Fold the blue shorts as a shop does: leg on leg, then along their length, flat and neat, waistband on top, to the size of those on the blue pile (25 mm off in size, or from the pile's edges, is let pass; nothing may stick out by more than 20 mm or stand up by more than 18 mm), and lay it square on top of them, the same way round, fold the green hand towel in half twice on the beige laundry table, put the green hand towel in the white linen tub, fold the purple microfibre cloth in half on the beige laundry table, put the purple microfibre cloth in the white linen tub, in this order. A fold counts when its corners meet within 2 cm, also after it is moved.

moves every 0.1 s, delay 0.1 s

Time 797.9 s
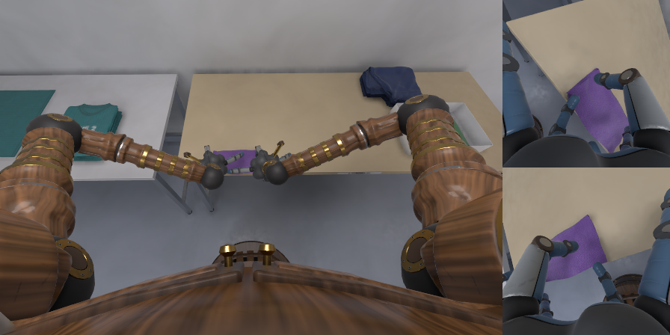C562 R511708368483579559522562424048t500466679i646500657m500534679r354500658e611599337 L455707369482574564479433571049t500534679i646500658m500466679r354500657e378602328

R497504516503497501500 L502506513499497500500
R498507515503497501500 L503508511499498500500
R498509512502498501500 L503509509499498499500
R500510507 L501508505
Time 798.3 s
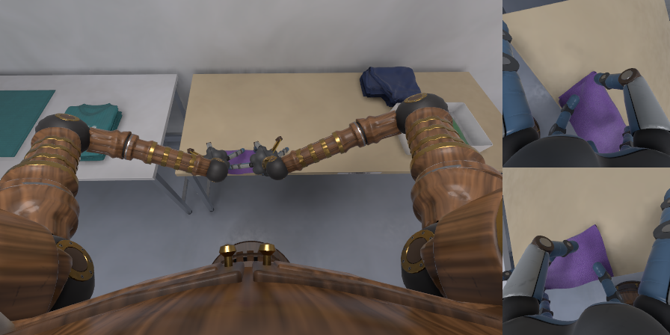C562 R510711376480576562525565428048t500466679i646500657m500534679r354500658e610599338 L456711375479576562476434572049t500534679i646500658m500466679r354500657e381604330

R500508502 L500508502
R500506500 L500507499
R500505499 L500505498
R501502497 L500502497
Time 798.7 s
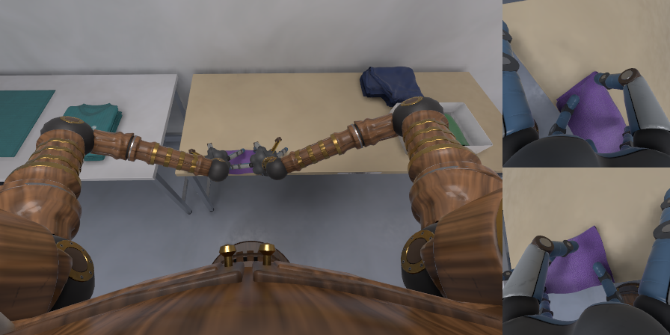C562 R509714377479576562525565428048t500466679i646500657m500534679r354500658e609601337 L456714376479576562475435572048t500534679i646500658m500466679r354500657e382606329

R501500494 L500500496
R501500492m500502501 L500500494m500498501
R500500491 L500500493m500497501
R500500490m500503501 L500499492
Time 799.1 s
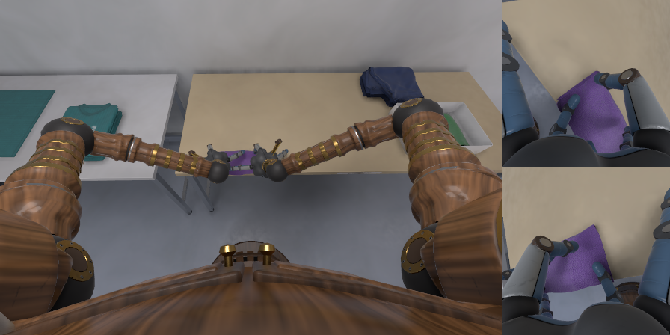C562 R510715375479576562525565428046t500466679i646500657m500532678r354500658e610602337 L456715374479576562475435572046t500534679i646500658m500468678r354500657e382607329

R500500489 L501499492m501496501
R500500490m500504502 L501500492m501496501
R500500490 L500500492
R500500491m500504502 L500500493m500496501
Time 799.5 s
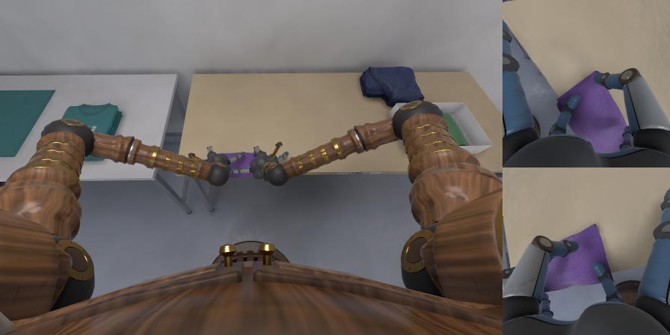C562 R510715371479576562525565428046t500466679i646500657m500532679r354500658e610603336 L456714371479576562475435572047t500534679i646500658m500467678r354500657e381608329

R500499493 L500500494
R500497496m500504501 L500497496
R500494498t500498500m500507501 L500494498t500502500m500494502
R500490499502500500500 L500490499501500501500m500495501
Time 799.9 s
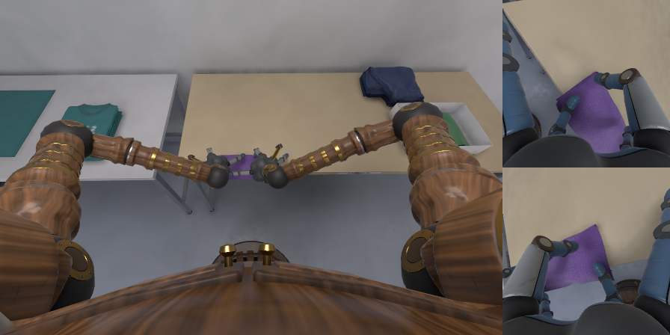C562 R510714369479576562525565428049t500466679i646500657m500535680r354500658e610604336 L456714370479576562475435572050t500534679i646500658m500465679r354500657e381608328

R500487497503499501500t500498500m500502499 L500487497502500501500t500503500m500498500
R500487491503499501500t500497500m500501499 L500486492504499501500t500503500m500499499
R501488486504499501500t500497500 L500488487505499501500
R500491482504499502500t500495500m500503500 L501492482504499502500t500504500m500497500
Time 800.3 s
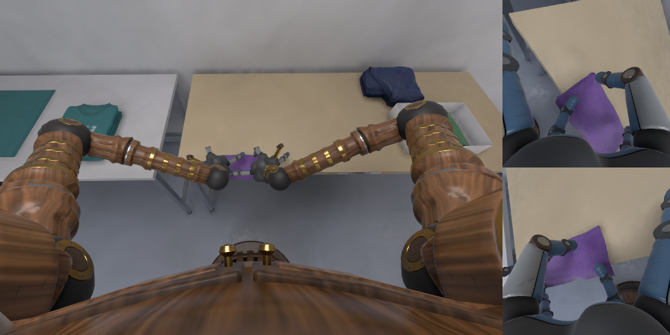C562 R509709366478573564525568431056t500463679i646500657m500539679r354500658e612602335 L456708367478573564476432569057t500538679i646500658m500461679r354500657e380607328

R500496479504499502500t500497500m500502500 L501496479504499502500t500503500m500498500
R500500478505499502500t500496500m500504500 L501500478505499502500t500505500m500496500
R501503480505499502500 L501503479505499502500t500502500m500498500
R501505483504499502500t500495500m500505500 L500505482504498502500t500504500m500495500
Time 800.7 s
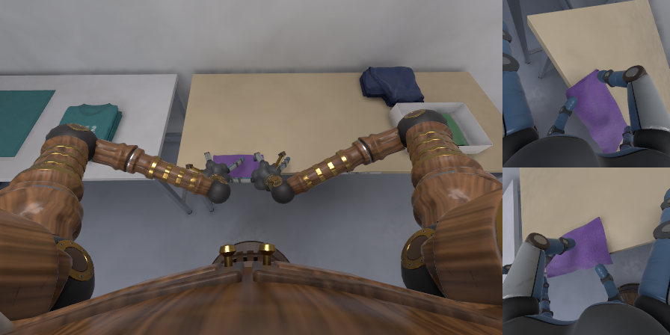C562 R509707358475568569524573436064t500458679i646500657m500542679r354500658e614607332 L456707359476568569476427564065t500543679i646500658m500458679r354500657e382610327

R501505487504499501500 L500505487504498502500t500503500
R500504493 L500504493
R500502497501500500500
hold
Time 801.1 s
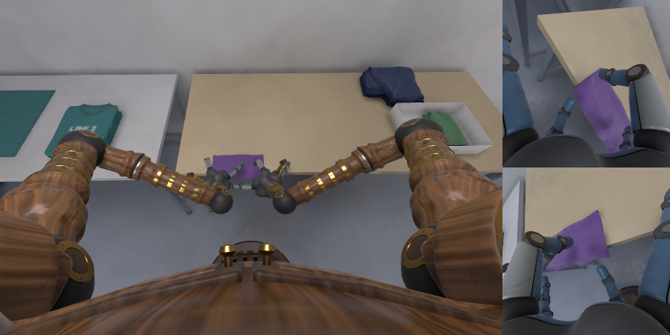C562 R509709354473565571524576440072t500454679i646500657m500546679r354500658e614612329 L455709355473565571477424560072t500546679i646500658m500454679r354500657e385616326

L500499499
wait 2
R499499499
hold
R499499499
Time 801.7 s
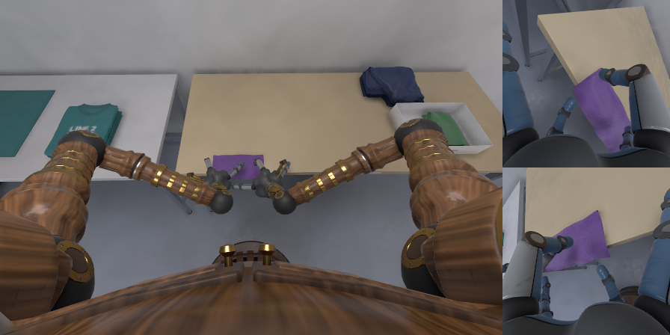C562 R509709354473565571524576440072t500454679i646500657m500546679r354500658e614612329 L455709355473565571477424560072t500546679i646500658m500454679r354500657e385616326

hold
hold
hold
R500503499501500501500t500499500m500502500 L501503498501500500500t500502500m500498500
R500508498502499501500t500497500m500503500 L501508498502500501500
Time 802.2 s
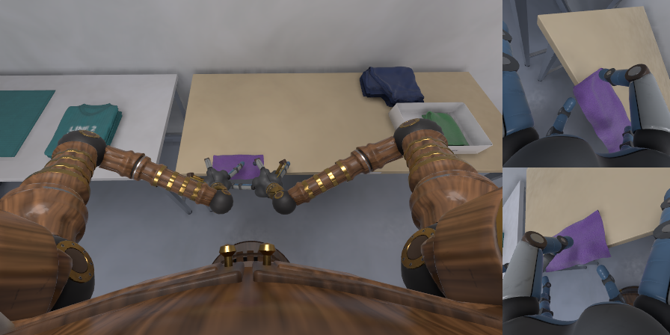C562 R509709354473565571524576440072t500454679i646500657m500546679r354500658e614612329 L455709355473565571477424560072t500546679i646500658m500454679r354500657e385616326

R499511497502499501500m500503500e502512491 L501511498503499501500t500503500m500497500
R499512498503499501500t500498500e505516486 L500511499503499501500
R501513499503499501500t500497500m500503500e509520479 L501512498502499501500t500503500m500497500
R501513500503499501500e512522475 L501513500503500501500
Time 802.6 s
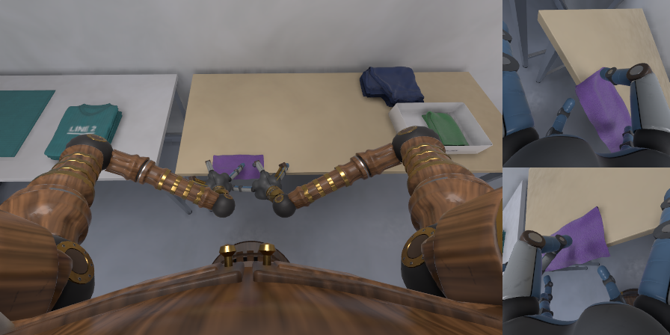C562 R509714353471562573523579443078t500451679i646500657m500549679r354500658e615617325 L456713354471562573477421557078t500549679i646500658m500451679r354500657e388620325

R500513504503500501500t500497500m500504500e507519480 L500514504503500501500t500503500m500496500
R500512508502500501500e501512489 L499514508502500501500m500498500
R499509510501500501500t500498500 L499509510t500503500m500497500
R499505510501500501500 L499504511501500500500
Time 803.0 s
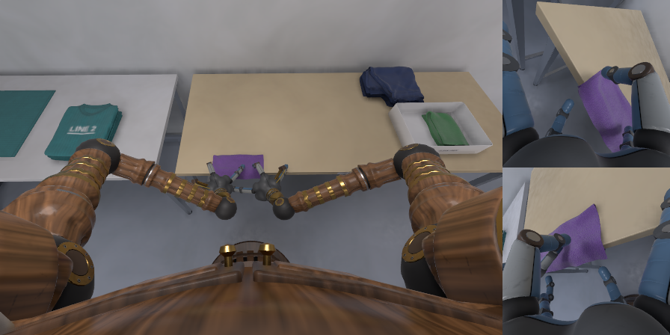C562 R509719356470559575522581446085t500447679i646500657m500553679r354500658e617625317 L456719357470558575478419554085t500552679i646500658m500448679r354500657e391623325

R499502511 L500502511
R499500511t500499500m500501500 L500501511t500501500m500499500
R500499510 L500499510
R500499509 L499499509
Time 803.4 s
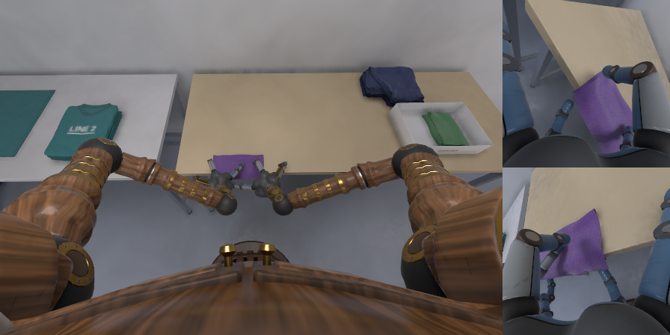C562 R508721361470558576522582447088t500446679i646500657m500554679r354500658e617625317 L456721362470558576478418553089t500554679i646500658m500446679r354500657e392623325

L499499505
hold
R500499499
hold
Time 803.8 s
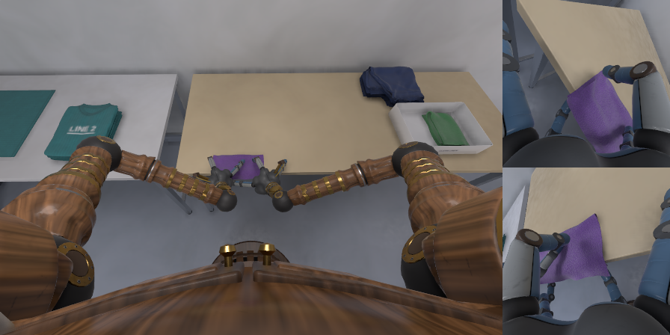C562 R508721363470558576522582447089t500446679i646500657m500554679r354500658e617624318 L456721364470558576478418554089t500555679i646500658m500446679r354500657e392622326

L500500499
hold
hold
L499500499
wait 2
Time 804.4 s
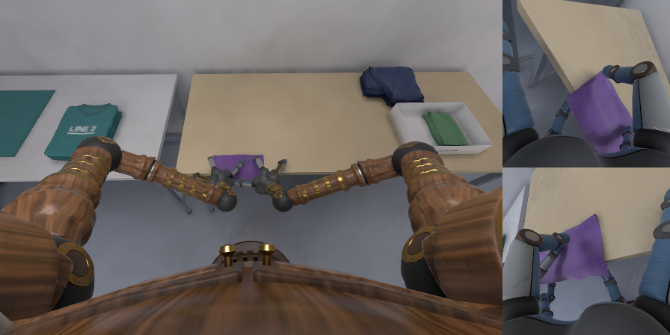C562 R508721363470558576522582447089t500446679i646500657m500554679r354500658e617624318 L455721364470558576478418554090t500555679i646500658m500446679r354500657e392622326

hold
R498498499t500502500m500497499 L503498500t500497499m500504499r501500501
R496497498t500506499i496500503m500491498r503500503 L505497500t500494499i496500503m500509498r504500504
R497496498t500504500i500499500m500496500r499500500 L505496499t500496500i501500500m500504500r500500501
R498495498t500503499i499500501m500495499r501500501 L504495498t500497499i499500501m500505499r501500501
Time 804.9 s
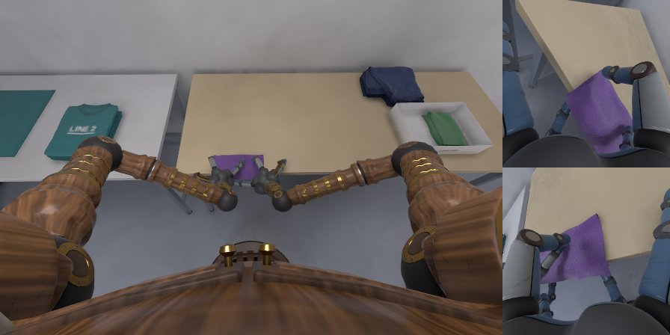C562 R508720363470558576522582447083t500448679i645500658m500551678r355500658e616624319 L456721365470558576478418554083t500552678i645500658m500449678r355500658e393622326

R499495498t500501501i502500498m500500501r499500499 L503495498t500497499i496500503m500505499r502500502
R500496498t500501500i501500500m500499500 L501495498t500495499i493500506m500508498r504500503
R501496497t500505499i497500502m500492498r501500500 L500495498t500495499i492500506m500508498r505500504
R501496495t500504500i501500499m500496500r498500498 L501495497t500496499i492500506m500510497r505500504
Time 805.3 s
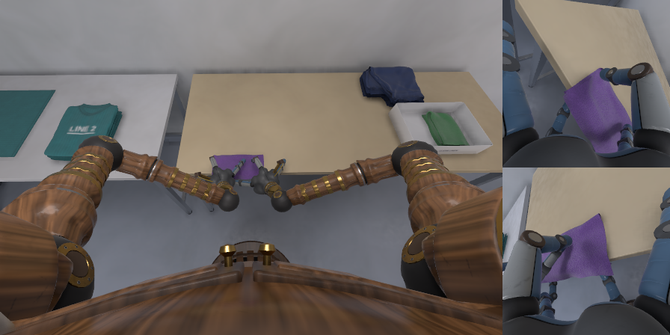C562 R507719363470558576522582446077t500451679i645500658m500548679r356500659e616623319 L458719364470558576478418554076t500547677i641500662m500451679r358500662e393622326

R500496496498501499500t500503501i501500499m500497501 L501495496497501499500t500497499i492500506m500513496r502500502
R500496497495501498500t500503501m500498502 L501495496494501498500t500497499i492500505r502500501
R500497498493501497500t500504500m500496500 L499495499494501497500t500501501i492500505m499504499
R499497499493502497500t500505500m500495500 L499497500494502497500t500499501i496500502m500501501
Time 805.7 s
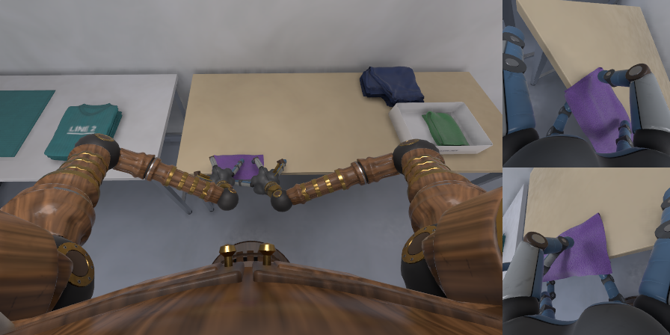C562 R507717361471561574522579443068t500456679i645500658m500543679r357500660e616622320 L458718363471561574478421557062t500542676i631500669m500461676r366500667e391620327

R499497500493502497500t500505500m500495500 L499497501493502497500t500498500i499500500m500502500r503500502
R500496501494502497500t500502499m500497499 L500497500493502497500t500502502i519500486m500497503r487500490
R500496501494502497500t500507497i497500503m500490496r500500499 L500496501493502498500t500498502m500500502
R499496502493502498500t500504500i501500500m500496500r497500497 L500496501493502498500t500492502m500503502
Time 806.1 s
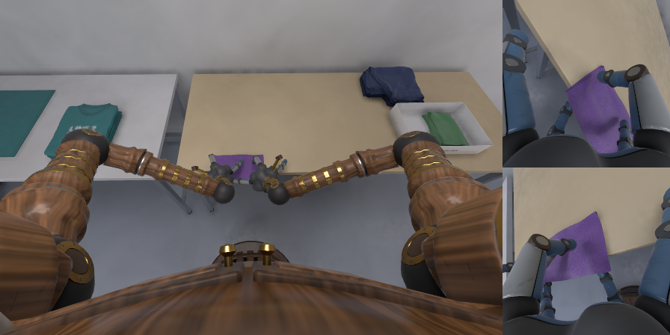C562 R508716361476569568524572435056t500461679i645500658m500538679r357500660e615618324 L458717363476569568476428565061t500542677i632500668m500462677r365500666e387615327

R500496503493501498500t500502501 L500496502493502497500t500489500
R500496503493501497500t500501502m500499502 L500496503493501497500t500494500m500505500
R500497503493502497500t500503501m500497501 L500497503493501498500t500495500m500505500
R500497504494502498500t500505500m500495500 L500497504494502498500t500495500m500501500
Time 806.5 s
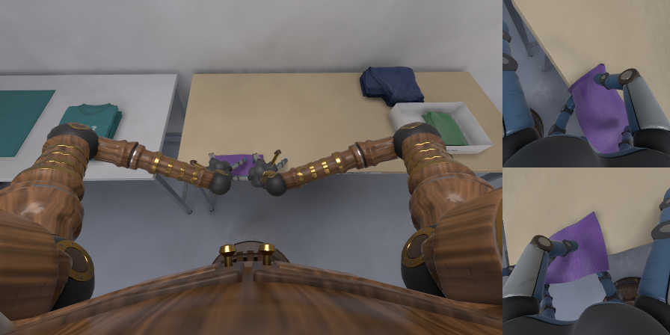C562 R508715362480577561525564427048t500465679i646500657m500533679r358500661e614614328 L458716364480577560476436573049t500533679i646500658m500464679r354500658e382610328

R500499504494502498500t500506500m500495500 L500497504494502497500t500498499m500503499
R500499503493502498500t500503499i499500501m500496499r497500497 L499498504494502497500t500496498i498500502m499510496r501500501
R500500502493501498500t500507497i497500503m500490496r499500499 L499500504494502498500t500496498i495500504m499512496r504500503
R500500502494501498500t500504500i500501500m500497500r496500497 L500500503494501498500i494500505r505500504
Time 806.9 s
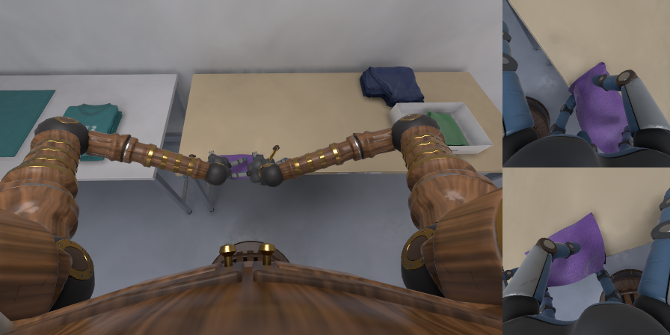C562 R508715364484583553524555420037t500471679i646500657m500528679r358500661e611610332 L458715365484584553476445580046t500529678i645500658m501463680r354500658e379605329

R500500500496501498500t500503499i499500500m500495498r497500497 Li494500505r505500504
Rt500498502i501500499m500502502r496500496 L500499502499500500500i495500504r507500505
Rt500501500m500498500r498500498 Li495500504
R501500500t500506497i500500499m500491496r504500503 L500499501501500500500t500499500m498510496r504500503
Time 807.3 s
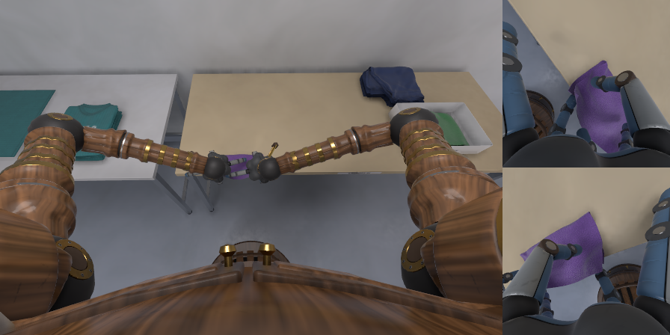C562 R508716364487587548524550417028t500475678i642500661m500523677r356500659e610607334 L459716366486587547476451584041t500526677i638500664m502466679r361500663e379602329

Rt500501500i503500497m500499500r499500499
Ri505500496m500504502 Li499500501r501500501
R500499499i503500497 Lt500498499i498500501m500505498r502500501
Ri504500496 Lt500501502i511500491m500497503r489500491
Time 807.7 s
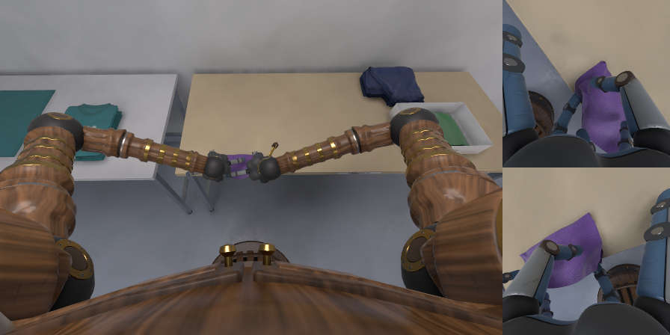C562 R508716365487587548524550417025t500477678i642500661m500521677r355500658e610607334 L459716366486587548476451584031t500525677i635500666m500474676r365500666e378602329

Ri502500498 L500499499t500500502m500498503
Lm500499503
Lt500498499i502500498m500503499r497500498
Lt500492496i495500504m500512494r505500504
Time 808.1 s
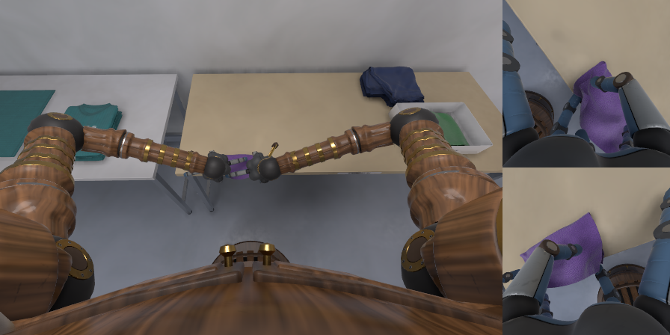C562 R508716364487587548524550417029t500476678i646500658m500524679r354500658e610607334 L459716366486587548476450583032t500525679i645500658m500473679r355500658e378602329

Lt500501500i501500500m500501500r500500501
Lt500503502r499500499
hold
hold
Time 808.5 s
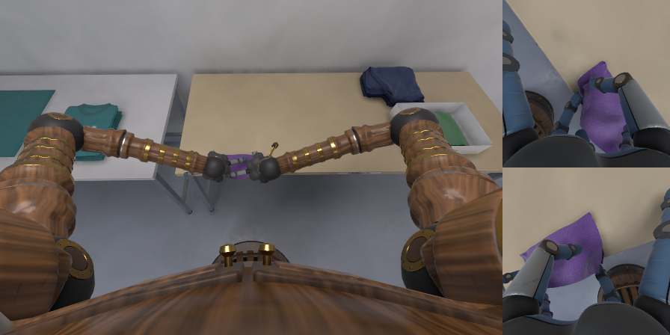C562 R508716364487587548524550417029t500476678i646500657m500524679r354500658e610607334 L459716366486587548476450583027t500523678i645500658m500477678r356500659e378602329

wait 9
R501499498t500501500m500498499
R501500497501499501500t500505498i496500503m500492497r504500503
R501500496502498501500t500504500i500499500m500496500r499500500
R502500496502498501500t500501499i500499500m500498499r499500500
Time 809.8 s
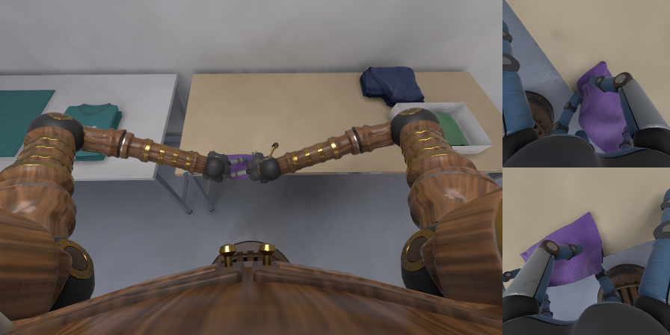C562 R508716364486586548525550417025t500478678i645500658m500522678r355500658e610607334 L459716366486587548476450583030t500525679i646500658m500475678r354500658e378602329

R502500496502499501500t500505498i496500503m500493497r504500504
R501501496502499500500t500503501i501501499m500498501r501500500
R500501497502499500500t500501502r499500499
R501500497502499501500t500501502m500500502
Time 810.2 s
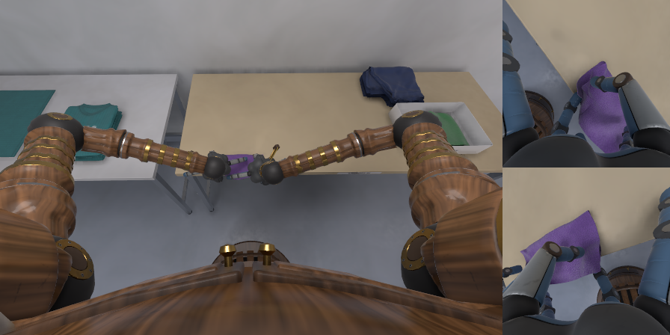C562 R509716363484585551526553419014t500483677i643500660m500516676r358500662e612608332 L459716366486587548476450583030t500525679i646500658m500475678r354500658e378602329

R501500496502498501500t500504501m500497501e505504495
R501500496t500505500m500496500
R501501497501499500500t500506500m500495500
R501501498t500506500m500495500
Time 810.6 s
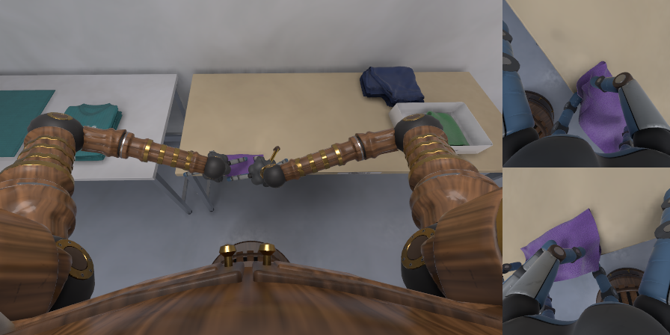C562 R509716362482583552527555421010t500486679i646500658m500515679r356500660e613610331 L459716366486587548476450583030t500525679i646500658m500475678r354500658e378602329

Rt500505500m500495500
R501500498t500506500m500494500
Rt500506500m500493500
R500499499t500508499m500491500
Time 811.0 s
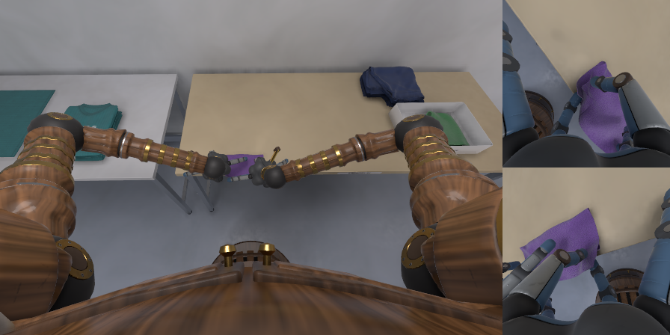C562 R509717361482583553528556422001t500491680i646500658m500512680r356500660e613610330 L459716366486587548476450583030t500525679i646500658m500475678r354500658e378602329

Rt500509497i500500501m500489495
Rt500515492i495500504m500480488r501500501
Rt500521489i492500506m500471483r505500504
Rt500521489i492500506m500469482r509500507
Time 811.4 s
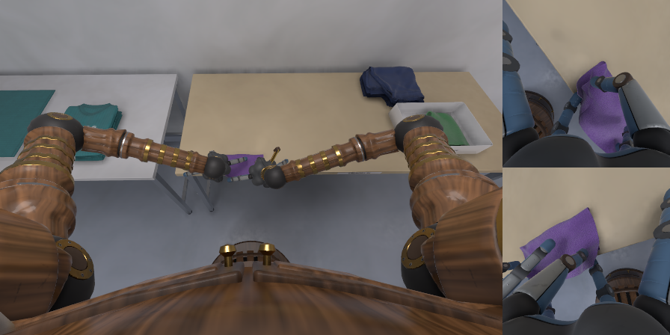C562 R509717361482583553528556422000t500493682i645500659m500513683r357500660e613610330 L459716366486587548476450583030t500525679i646500658m500475678r354500658e378602329

Ri492500506r509500507
Rt500521488i492500506r508500506
Ri492500505m500468481r508500505
Ri492500505r506500504
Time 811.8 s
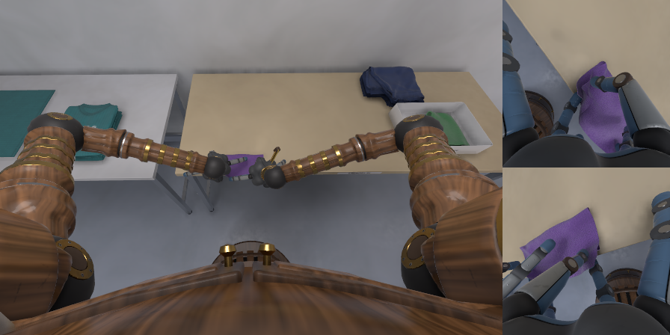C562 R509717361482583553528556422000t500493682i634500666m500513684r366500668e613610330 L459716366486587548476450583030t500525679i646500658m500475678r354500658e378602329

Ri492500505r506500503
Ri492500504r506500503
Ri492500504r505500503
Ri493500504r506500503
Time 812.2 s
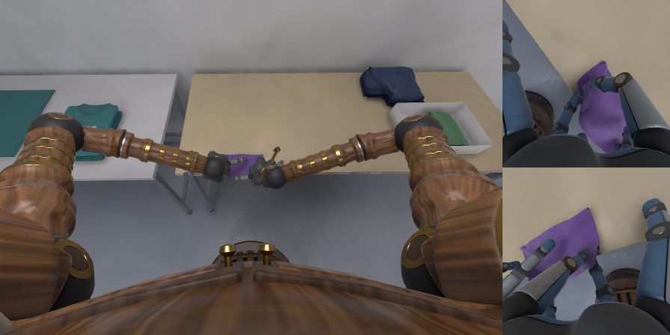C562 R509717361482583553528556422000t500493682i624500672m500512684r375500673e613610330 L459716366486587548476450583030t500525679i646500658m500475678r354500658e378602329

L500499496500498500500
Ri496500502 L500500493499495500500
Rr503500501 L499500492499494500500
Rr503500501 L499499492499493499500
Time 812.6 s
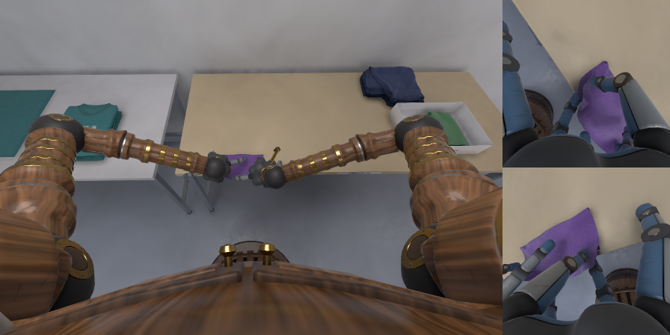C562 R509717361482583553528556422000t500493682i617500676m500512684r381500676e613610330 L458716365485587547473451583030t500525679i646500658m500475678r354500658e379603329

Rr503500501 L500500491498493499500
L500502491497493499500
L500503491498493499500
L500503491499493500500
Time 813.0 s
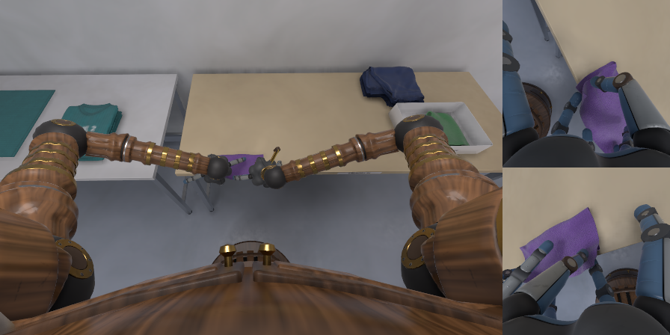C562 R509717361482583553528556422000t500493682i616500677m500512684r385500677e613610330 L458716361481589542464454581030t500525679i646500658m500475678r354500658e379607327

L501503490500493500500
L501503491500494500500
L500503491500495500500
L501502491500495500500
